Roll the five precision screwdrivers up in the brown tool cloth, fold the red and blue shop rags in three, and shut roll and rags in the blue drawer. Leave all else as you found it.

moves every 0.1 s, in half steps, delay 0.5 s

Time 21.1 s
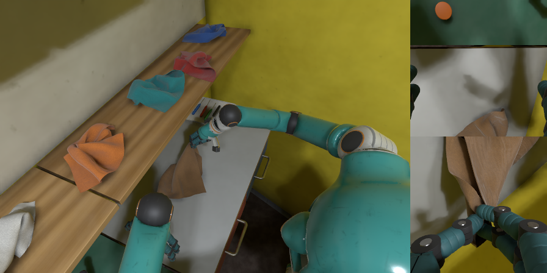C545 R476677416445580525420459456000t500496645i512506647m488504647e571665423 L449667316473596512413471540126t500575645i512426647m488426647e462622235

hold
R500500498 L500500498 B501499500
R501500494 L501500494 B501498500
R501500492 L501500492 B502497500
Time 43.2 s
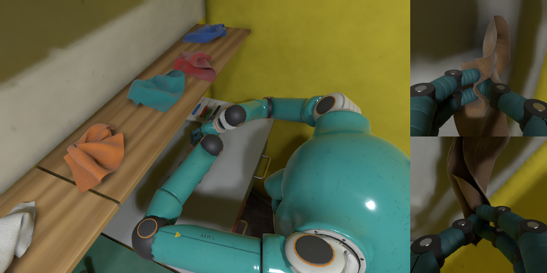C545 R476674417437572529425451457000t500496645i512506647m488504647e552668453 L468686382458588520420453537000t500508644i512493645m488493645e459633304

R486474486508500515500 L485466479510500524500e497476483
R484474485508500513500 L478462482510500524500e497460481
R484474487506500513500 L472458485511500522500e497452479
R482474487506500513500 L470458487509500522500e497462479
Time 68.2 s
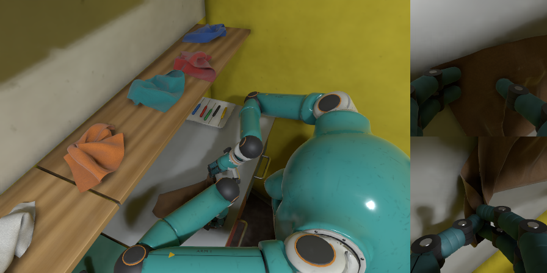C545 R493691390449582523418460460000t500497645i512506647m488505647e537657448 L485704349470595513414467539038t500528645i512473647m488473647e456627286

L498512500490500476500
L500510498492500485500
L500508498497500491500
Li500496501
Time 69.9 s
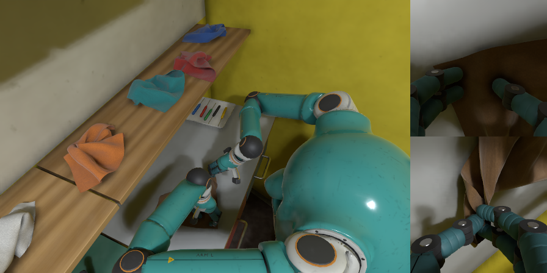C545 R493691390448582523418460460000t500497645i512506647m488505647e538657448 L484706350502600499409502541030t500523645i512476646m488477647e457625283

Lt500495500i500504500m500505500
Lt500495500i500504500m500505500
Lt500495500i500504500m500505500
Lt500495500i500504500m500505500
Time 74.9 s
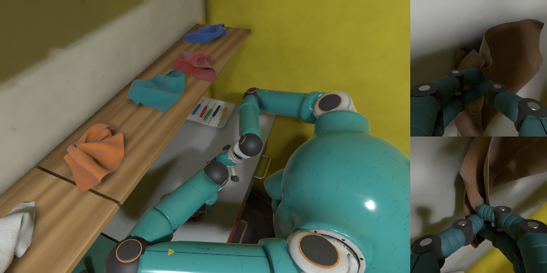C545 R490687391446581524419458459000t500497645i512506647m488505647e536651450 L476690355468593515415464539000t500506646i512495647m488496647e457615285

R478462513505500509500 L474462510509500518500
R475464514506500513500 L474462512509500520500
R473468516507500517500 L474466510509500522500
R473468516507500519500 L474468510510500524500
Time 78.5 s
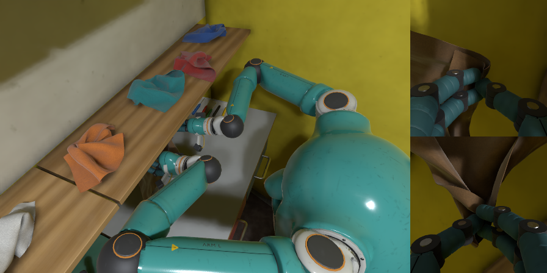C545 R458647409413530539452432445000t500496645i512506647m488504647e536625456 L439646369413530540473405512000t500505645i512494647m488499646e459603283

hold
hold
hold
hold
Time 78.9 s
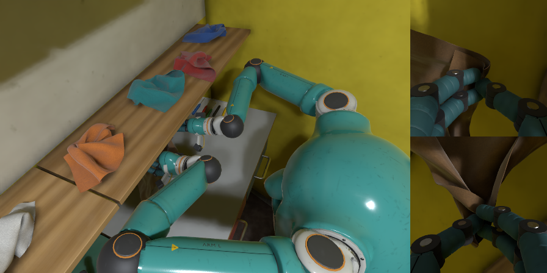C545 R458647409413530539452432445000t500496645i512506647m488504647e536625456 L439646369413530540473405512000t500505645i512494647m488499646e459603283

hold
hold
hold
hold
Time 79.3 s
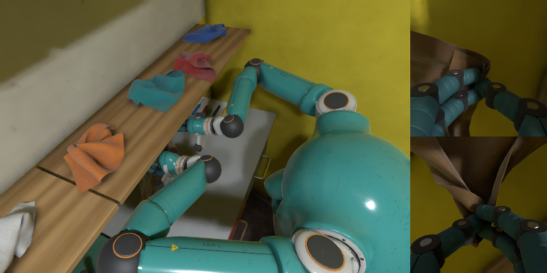C545 R458647409413530539452432445000t500496645i512506647m488504647e536625456 L439646369413530540473405512000t500505645i512494647m488499646e459603283

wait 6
R502510498499500496500 L500512500499500496500
R504522499497500491500 L500524500497500493500
R504536499494500485500e500504500 L500536502494500489500
R506542499493500483500e500504500 L498542502492500485500
R506546499491500482500e502508500 L498546500493500483500
R509548497491500480500 L500548498493500483500
R515542494491500480500 L502546498492500485500
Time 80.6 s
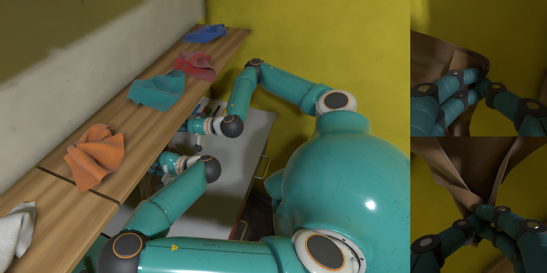C545 R458647409413531539451432445000t500496645i512506647m488504647e536625456 L439647369414531540472405512000t500505645i512494647m488499646e459604283

R522540491491500480500 L504546499491500482500
R526536490489500480500 L513538494491500480500e500502500
R528534488489500478500 L522532489491500480500e500496498
R530532487491500478500 L526532488491500478500e500496498
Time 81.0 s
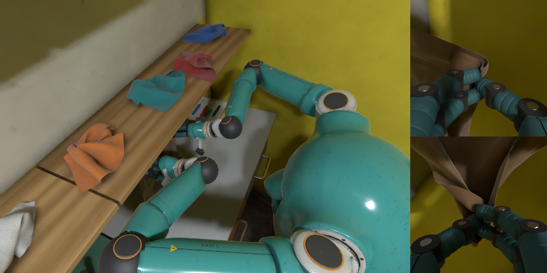C545 R459656409418543537443436448000t500496645i512506647m488504647e536627456 L439656369417541538462409517000t500505645i512494647m488499646e458607283

R530536487491500478500 L526534488489500478500
R530534487491500480500 L524530488489500478500
R530532487491500480500 L526530488489500478500
R532530487491500480500 L529528486491500480500
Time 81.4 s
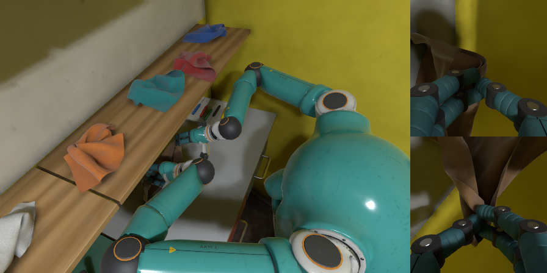C545 R463665407425557534434442453000t500497645i512506647m488504647e537629456 L441666368423554535451416522000t500505645i512494647m488499646e458609283

R533528485491500480500 L531528485491500480500
R535528485491500482500 L533528483491500480500
R535528485491500482500 L535526481491500480500
R535528485491500482500 L537524482491500480500e500498498
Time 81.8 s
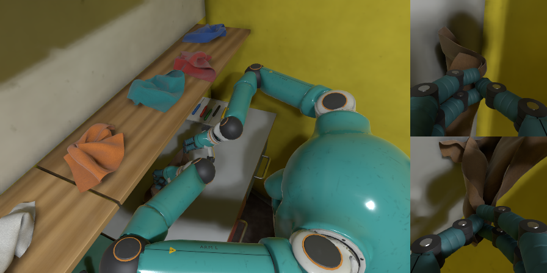C545 R470673404435570530426449456000t500497645i512506647m488505647e537631456 L447673366433568531439426528000t500505645i512494647m488499646e458609283

R535528483493500483500 L535524483491500480500
R535528483493500481500 L535524483491500480500
R535528485491500480500e500506498 L535526483491500480500
R535526485491500482500 L535524483491500480500
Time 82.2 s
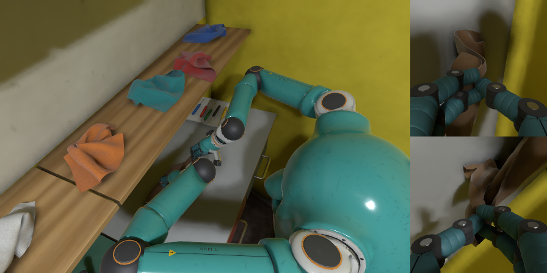C545 R477679401445580525419457459000t500497645i512506647m488505648e537633456 L453679362444579526428438532000t500505645i512494647m488500645e458610282

R537524484491500482500 L537524484491500480500
R539522482491500480500 L539520482491500480500
R539518482491500480500 L540516480491502480500
R539516482491500480500 L540516480491502480500e500500498
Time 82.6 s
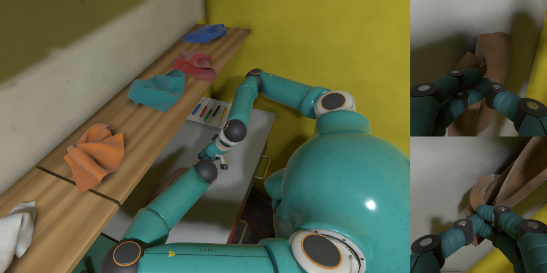C545 R485686398456588520414466461000t500497645i512506647m488505648e538636456 L462685358456587520420451536000t500505646i512494647m488499645e458611282

R539514482491500480500 L539516482491500480500
R540516480491500480500 L539516482489500480500
R539516482491500480500 L539516482489500480500
R530512487492500485500 L531514485492500485500
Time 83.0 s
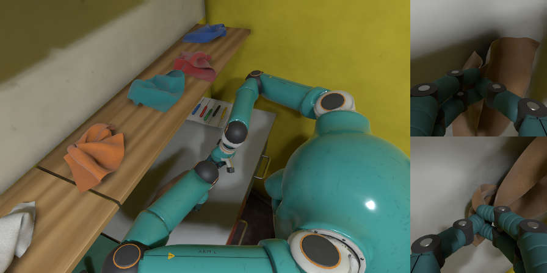C545 R494691394469594514410476463000t500497645i512506647m488505648e538638456 L470690355469594514414466539000t500505646i512494647m488499646e457613282

R522508491496500489500 L522508491496500489500
R511504494 L511504496
R504502499
hold
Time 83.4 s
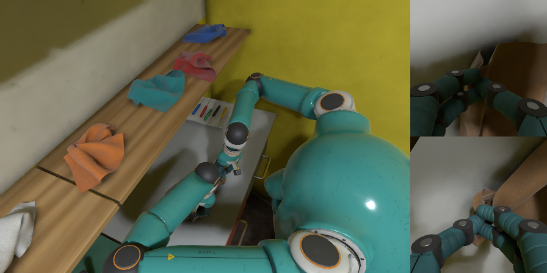C545 R502695390482598508408486465000t500497645i512506647m488505648e539641455 L479693351483598508411481541000t500505646i512494647m488499646e457614282

L500500500
hold
hold
R498500500498500498500 L498504500498500498500
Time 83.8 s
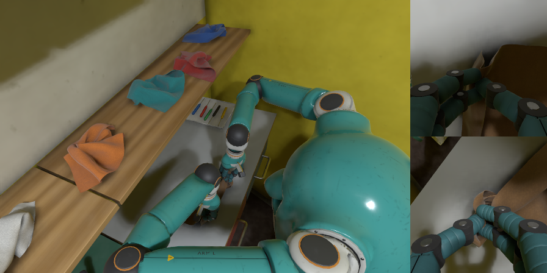C545 R508696388491599504407493465000t500497645i512506647m488505648e539643455 L484695348491600504410490541000t500505646i512494647m488499646e457615282

R498502502 L496508501497500493500
R497502504498500498500 L494512501495500491500
R495502503499500496500 L491512503496500489500
R495502503497500495500 L491514503496500489500
R495502503497500495500 L491516503496500489500
R495504503497500495500 L487520504
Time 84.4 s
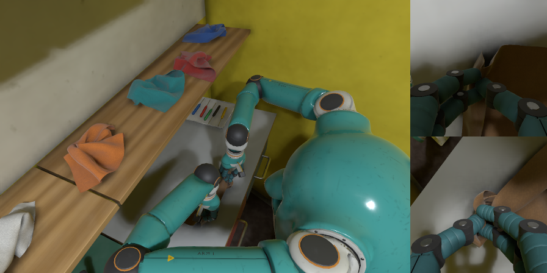C545 R507697388492600504407494465000t500497645i512506647m488505648e539643455 L484696348492600503409492542000t500505646i512494647m488499646e457616282

R495504503499502496500 L481522507
R495502503499500494500 L478524509
R495502503497500495500 L480524509
R495502503498500498500 L487522506
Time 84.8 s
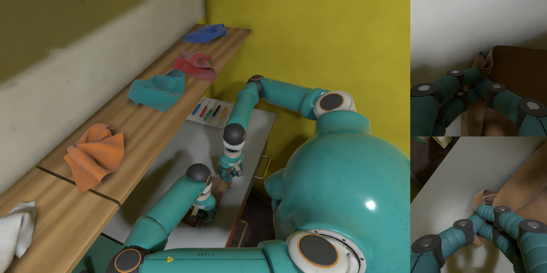C545 R507697388495600502407496465000t500497645i512506647m488505648e539643456 L482698349500600500409500542000t500505646i512494647m488499646e457618282

R498502502498500498500 L493516503
R500500500
L498506500
hold
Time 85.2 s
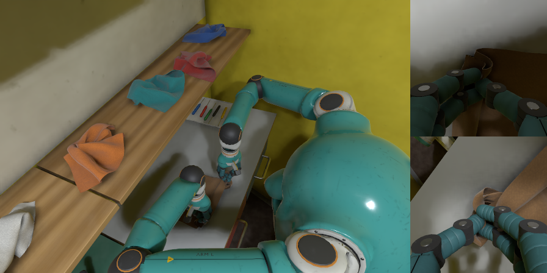C545 R506698389499600501406499465000t500498645i512506647m488506648e540643456 L479703350502600499409502542000t500505646i512494646m488499646e457621282

hold
Rt500522486i500482490m500479488 L502504498m500502499
R502500502t500509493i500493495m500491493 L505504497t500501499i500499500m500495501e500494502
R504500503t500484501i500515500m500514499 L507506495t500515500i500486501m500486501
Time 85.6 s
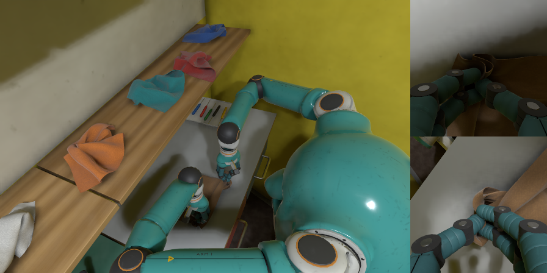C545 R506698389500600500406500465000t500498645i512506647m488506648e540643456 L477705351502600500409502542000t500505646i512494646m488500645e457623283

Rt500469501i500530500m500524499 L507504495t500520500i500480501m500473502
R504498501t500469502i500530501m500531500 L507502495t500523500i500477501m500475501
Rt500476500m500523500 L507504495t500519500i500479500m500476500
R504500501t500488500m500512500 L509504493t500509500i500483500m500482500
Rt500495500i500503500 L509504493t500501500i500487500m500486500
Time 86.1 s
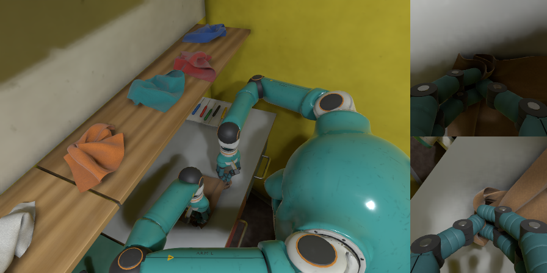C545 R506698390500600500406500465000t500497644i512507646m488507647e540643456 L478705351502600499409502542000t500507645i512494646m488498645e456622283

R504500501m500501500 L509502495t500500501i500495500m500494500
R504500503 L507502495t500496499i500505500m500505500
R504500503 L507502495t500494499i500510500m500510500
L509502495
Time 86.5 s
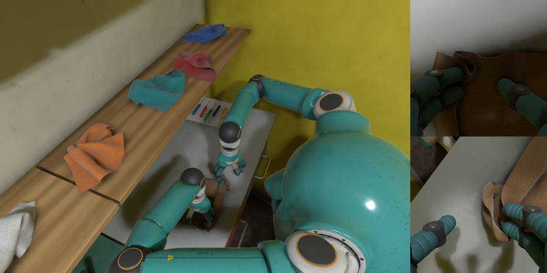C545 R507698390500600500406500465055t500464646i512536647m488536647e541643457 L479706350502600500409502542041t500531645i512473646m488473646e456622283

R504500501 L507502495t500496499i500506500m500506500
L507502495i500504500m500504500
R504502503 L507502495t500499500
L507502495t500500501m500501501
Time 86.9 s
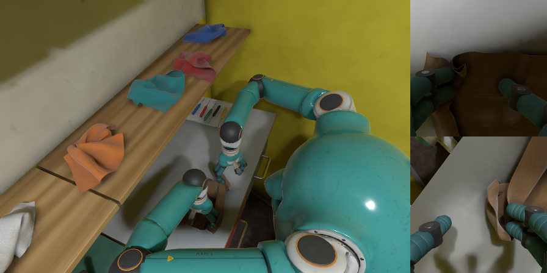C545 R508698390500600500406500465060t500461646i512538647m488538647e541643457 L481706349502600500409502542045t500530645i512468646m488467646e456622283

R504500501 L507502497
L507502497i500499501
R502500500
hold
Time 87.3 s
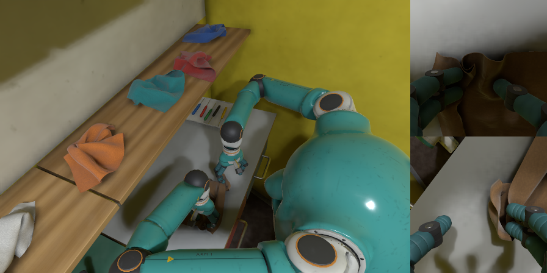C545 R508698390500600500406499465060t500461646i512538647m488538647e542643457 L482706348502600500409502542032t500525644i512476646m488476645e456622282

hold
hold
R502490502500492500500t500492500i500508500m500508500 L500498498t500503501i500496501m500495501
R501478504500482500500t500483500i500517500m500517500 L500494498t500515502i500484502m500483502
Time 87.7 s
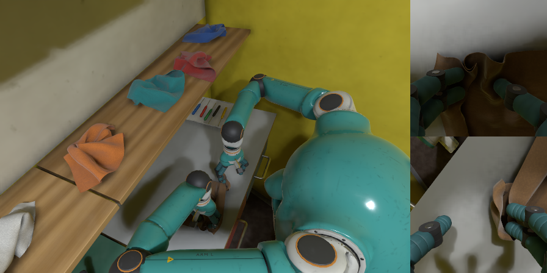C545 R509698390500600500406499465060t500461646i512538647m488538647e542643458 L483706348502600500409502542031t500525645i512477646m488478646e456622282

R503468507500472500500t500482500i500518500m500518500 L500486498t500528501i500471501m500471501
R503462507500466500500 L500480500t500529500i500471500m500470500
R503464509502464500500m500506499 L498478500m500480499
R501472508502462500500 L498480500t500509499
R499480508502462500500 L498480500t500503499
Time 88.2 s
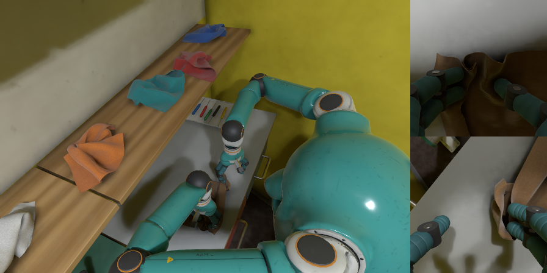C545 R509697391500600500408500461068t500457646i512542647m488542647e542642458 L483705347502600499409502542035t500527646i512475647m488475646e456622282

R497486508504464501500 L500480498
R496490510504464501500 L498480498
R496490510504462501500 L496480497500500502500
R496490510504462501500 L495482495
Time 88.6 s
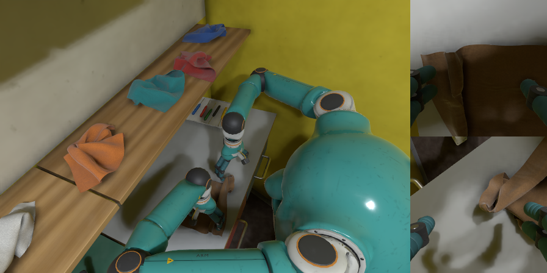C545 R510689392500600500420500440098t500442646i512557647m488557647e543637459 L483701347502600499409502542096t500557646i512445647m488445647e457620281

R497490508504464501500 L493482493502500502500
R495490507504464501500 L493482493502500502500
R495490507502464500500 L493482495501500504500
R497492508502464498500e504484503 L493484495501500504500
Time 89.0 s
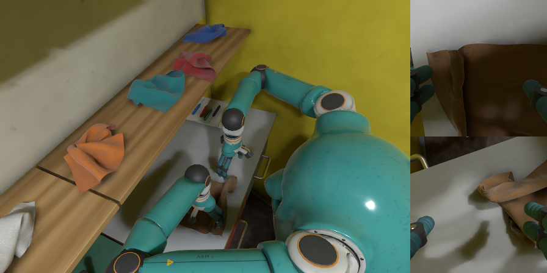C545 R509686394499600502440501420099t500442646i512557647m488558647e543634460 L483697347502600500409502542099t500559646i512443647m488443647e457617280

R497492508504462501500 L493482493
R497490508504462501500 L491482493502500502500
R497490508504464501500 L493484493501500504500
R496488510504464501500 L493482495501500504500
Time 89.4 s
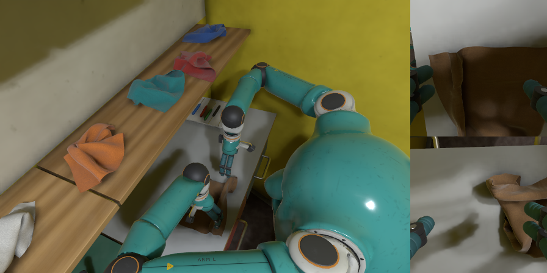C545 R508684396498600505464503407099t500442646i512557647m488558647e543632460 L482693345500600500409500542099t500559646i512443647m488443647e457615278

R496490510504464501500 L493482495502500502500
R496492510502462500500 L493482493502500502500
R497490508502462500500 L493482493
R499490508504464501500 L493482493501500504500
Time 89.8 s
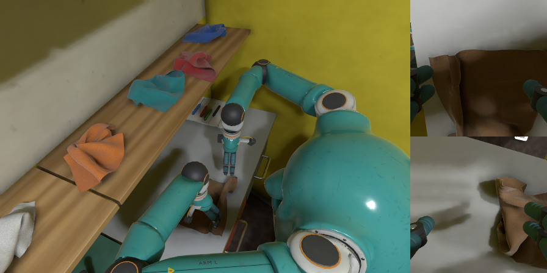C545 R507682398497600506491506401099t500442646i512557647m488558647e544629461 L480689344497600501409497542099t500559646i512443647m488443647e458612275

R497490508504464501500 L493482495
R496490510504464501500 L493482495501500504500
R496490510504462501500 L493484493e506482491
R496490510504462501500 L493484493502500502500
